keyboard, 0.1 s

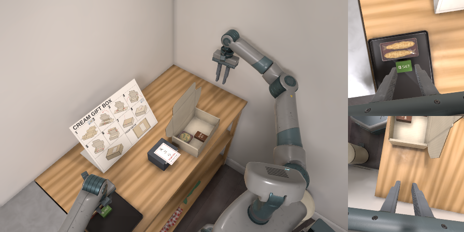R 262 964 1045, -4 100 -5, -83 0 56, 30. L -307 1105 396, -11 99 9, 62 -1 79, 47. Base. Camera 1182, 0 77 63, 100 0 0

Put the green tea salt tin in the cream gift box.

-
